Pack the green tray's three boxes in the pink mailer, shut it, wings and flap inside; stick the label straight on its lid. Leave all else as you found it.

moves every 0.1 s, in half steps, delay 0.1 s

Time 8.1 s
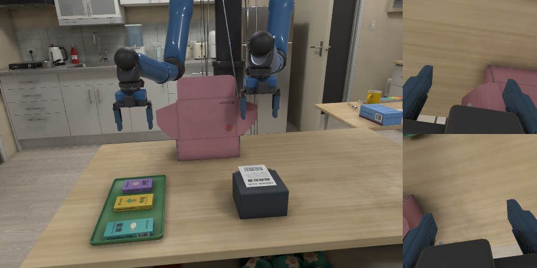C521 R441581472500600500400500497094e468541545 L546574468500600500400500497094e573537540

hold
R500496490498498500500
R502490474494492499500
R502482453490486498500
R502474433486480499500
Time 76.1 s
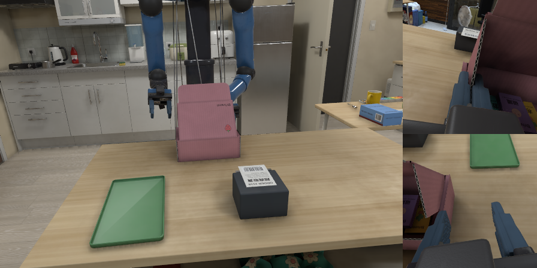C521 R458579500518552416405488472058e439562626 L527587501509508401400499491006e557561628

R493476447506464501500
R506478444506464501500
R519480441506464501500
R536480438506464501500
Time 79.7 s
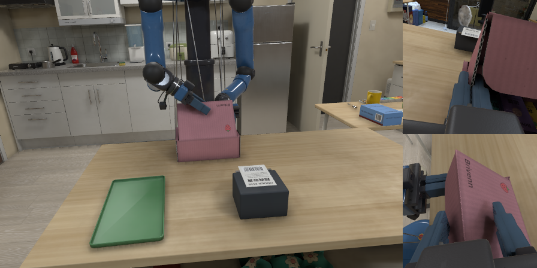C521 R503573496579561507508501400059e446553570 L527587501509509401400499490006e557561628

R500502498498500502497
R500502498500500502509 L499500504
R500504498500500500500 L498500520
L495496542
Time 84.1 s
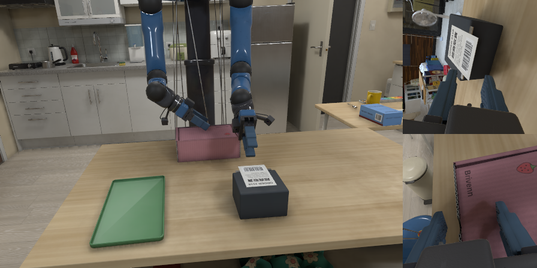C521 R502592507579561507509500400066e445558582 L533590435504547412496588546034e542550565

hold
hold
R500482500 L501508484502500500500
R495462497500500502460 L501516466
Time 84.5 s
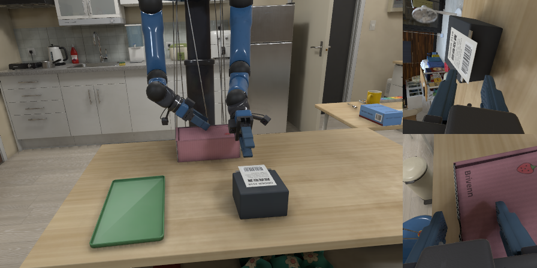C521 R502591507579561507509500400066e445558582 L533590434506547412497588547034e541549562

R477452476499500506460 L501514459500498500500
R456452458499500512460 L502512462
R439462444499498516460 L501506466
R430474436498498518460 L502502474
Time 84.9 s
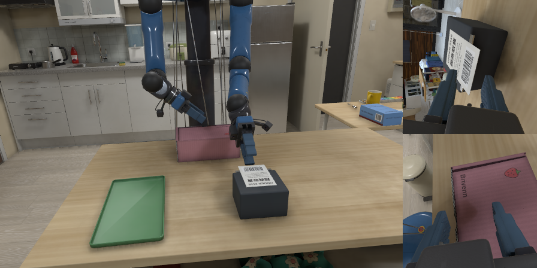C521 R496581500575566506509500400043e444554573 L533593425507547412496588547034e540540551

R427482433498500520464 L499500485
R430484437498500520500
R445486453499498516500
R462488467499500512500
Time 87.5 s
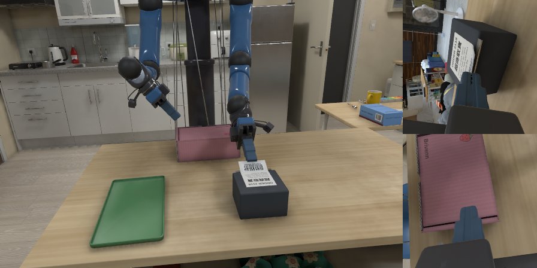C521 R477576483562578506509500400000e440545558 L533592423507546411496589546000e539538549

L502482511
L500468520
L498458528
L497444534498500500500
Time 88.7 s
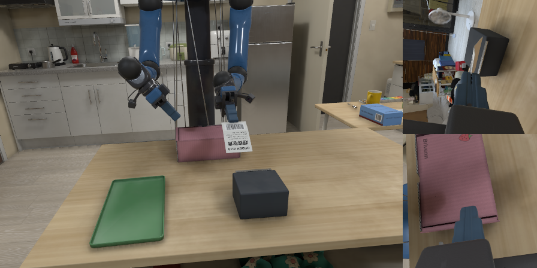C521 R477576483562578506509500400000e440545558 L521572453508538408497593538000e540558581

L446500586488500499500
L446500586488500497500
L450500587490498498500
L454504590490498500500
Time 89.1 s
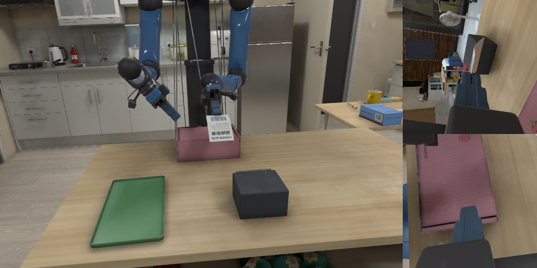C521 R477577482562578506509500400000e440545558 L510571472509530405498595530000e541562597

L459512591492500500500
L470524590494500501500
L480532584
L488530565498500500500
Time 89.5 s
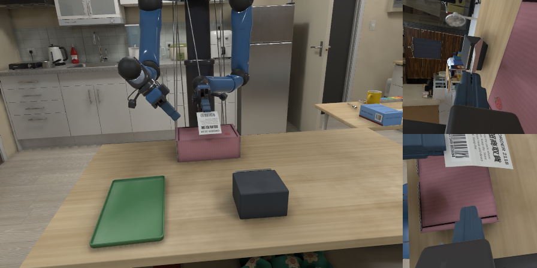C521 R477576483562578506509500400000e440545558 L502575492510525404497597525000e546563609

L494524546
L497514524
hold
hold
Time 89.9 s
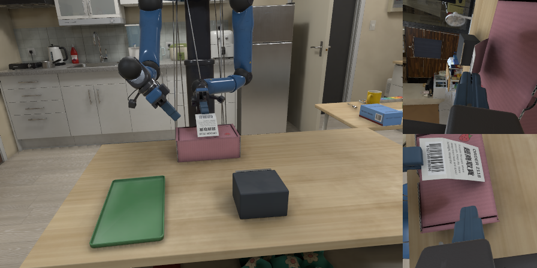C521 R477576483562578506509500400000e440545558 L501579501510525404497597525000e551563614

R518504500 L499510504
R543508501 L498520508
R567514502 L498524510500502500500
R585518502500500502500 L498522510
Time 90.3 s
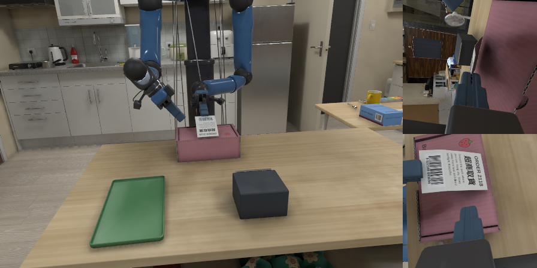C521 R483578483562578506509500400000e442545558 L501582501510525404497597525000e551563614

R594520502 L500524510
R587520503 L498524510500502500500
R561528501 L498522510
R533536499 L498520508
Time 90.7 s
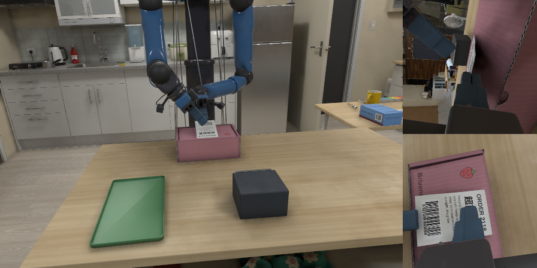C521 R502583483561579506510500400000e450544558 L500587504508525403498597525000e552563615

R512536501 L497512503
R502530500
R500524500
R500518500
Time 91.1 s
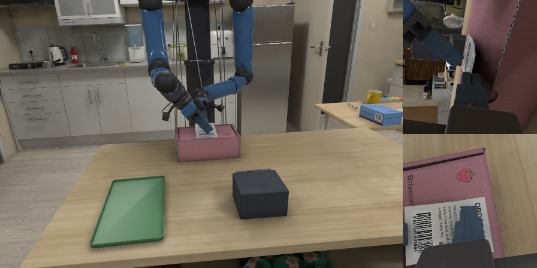C521 R505590483561579506510500400000e452544558 L500590504508525403498597525000e553563615

hold
hold
hold
L500500502498500500513
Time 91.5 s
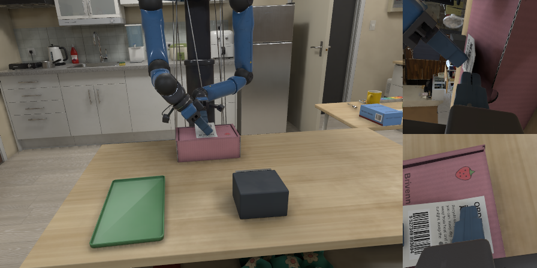C521 R505591483561579506509500400000e452544558 L500589504508525403498597525000e553563615

hold
L502498502500500500500
hold
L500500502
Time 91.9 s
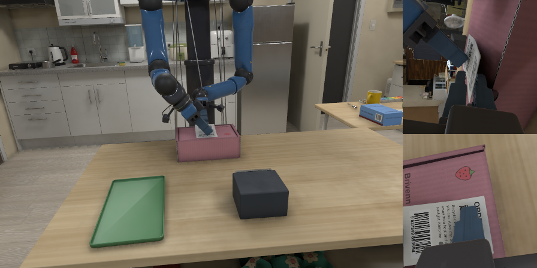C521 R505591483561579506510500400000e452544558 L500589504508524403498597524013e553563615

hold
L501500506
L504498521
L506496530
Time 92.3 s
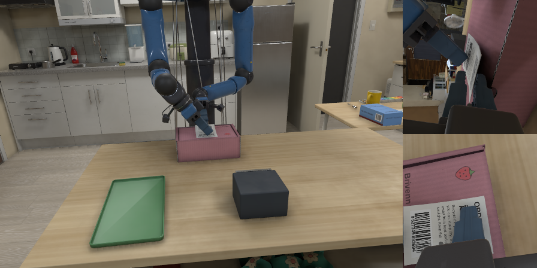C521 R505591483561579506509500400000e452544558 L500589506508524403498597524013e553563616

L511496533
R499498504 L527488526
R500486508 L554480516
R500478520 L576472507
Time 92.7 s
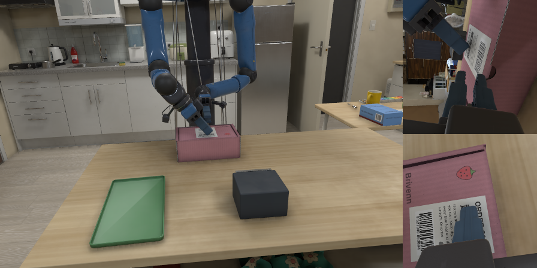C521 R505591484561579506509500400000e452544558 L505587512508524403498597524013e559562620

R498484538 L589466503502500500500
R497496542 L595464498508500500500
R497506532 L592464492512498501500
R498514518 L589464485514498501500
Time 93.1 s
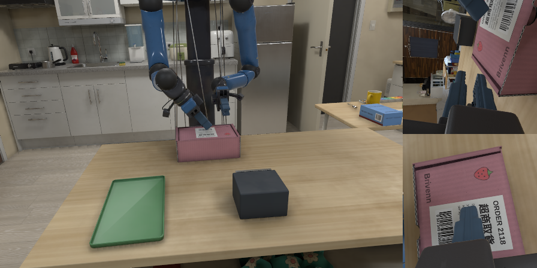C521 R504589492561579505509500400000e451550566 L527579512508530405497595530013e563558636

R499520506 L588466482516500501500
R500518502 L575470484514500501500
L556476490508500500500
R499498504 L534484495504500499500
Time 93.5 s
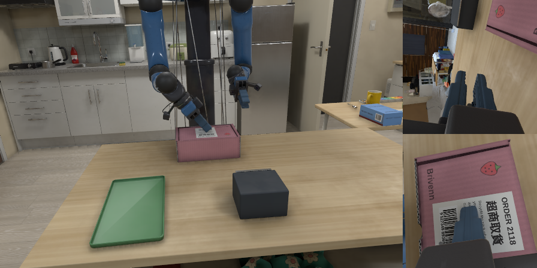C521 R504592493561579506510500400000e450550567 L542573509508539408496592538013e555558641

R498486508 L515494497
R500478520
R498484536
R497496540
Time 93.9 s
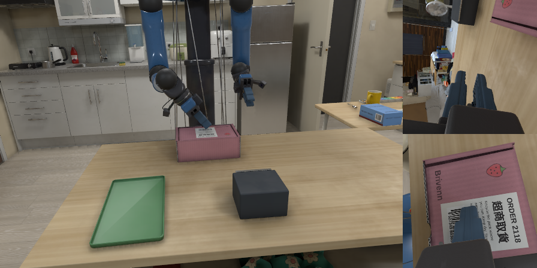C521 R504589496561579506509500400000e450552569 L545572508508540409497592540013e553558641

R497506532 L500500502
R498516520
R500522508
R502516502
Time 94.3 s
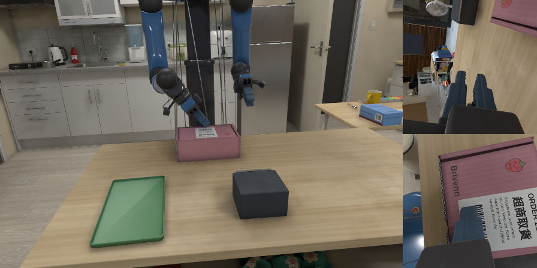C521 R503591502561579506509500400000e449555576 L545572509508540409497592540013e553558641

R500508500
hold
R500504500
hold
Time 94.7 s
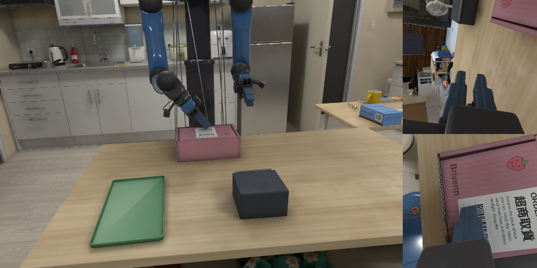C521 R503592502561579506509500400000e449555576 L545572509508540409497592540013e553558641

hold
R498486500 L500500500502500500540
R492466500500502500540 L500500500502500500540
R466450495498506500540 L500498500500500500540
R438448493500512500540 L500500500500500500540
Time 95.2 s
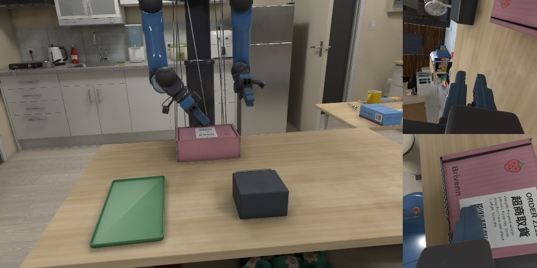C521 R502587502561579505508500400000e449555576 L545572509508541409497591540016e553558641

R420452491500516500540 L498500500500500500540
R412456491500516500540 L498498500500500500540
R412460489500516500540 L500498500500500500528
R419462488500516500540
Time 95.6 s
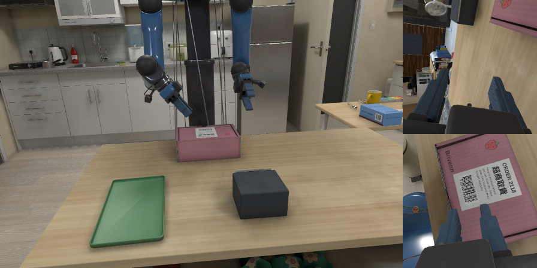C521 R484577500561579497496499400035e443556577 L545572509508540409497591540062e553558640

R436470492500512500538
R456480494500508500500
R478490497500504500500
R494496499500502500500
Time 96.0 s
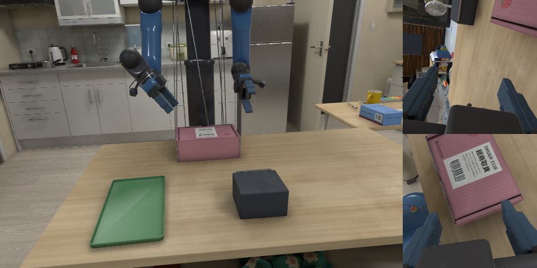C521 R471571498561579492488499401080e439556577 L545572508508540409497591540080e552558640

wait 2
R500500500
hold
R500498502
R499498504
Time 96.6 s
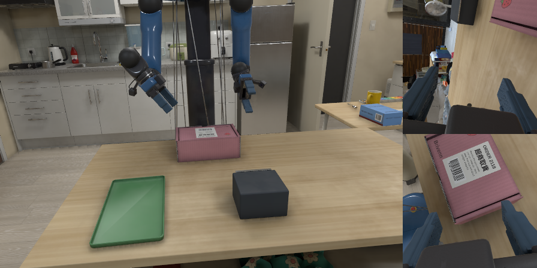C521 R471571498561579492487499401080e438556577 L545572509508541409497591540080e552558640

L500500502
hold
L500500500
hold
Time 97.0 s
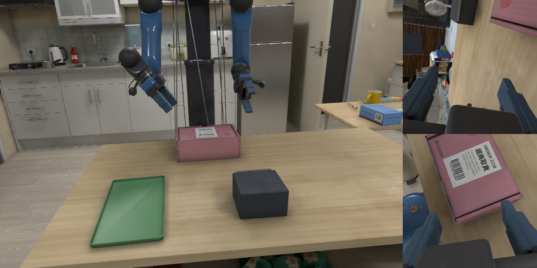C521 R471571499561579492487499401080e438556577 L545572509508541409497591540080e553558641

hold
hold
hold
hold
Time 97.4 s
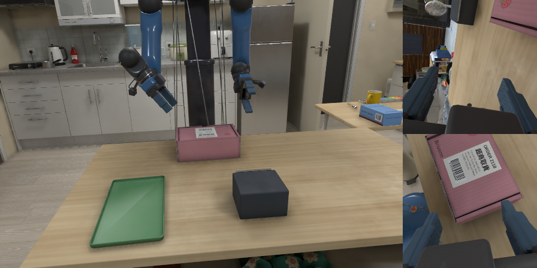C521 R471571498561579492488499401080e438556577 L545572509508541409497591540080e553558640

hold
hold
hold
hold
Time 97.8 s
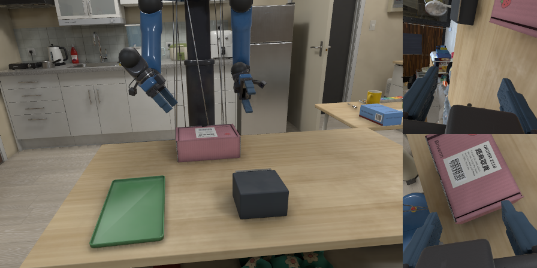C521 R471571499561579492488499401080e438556577 L545572509508541409497591540080e553558640

done
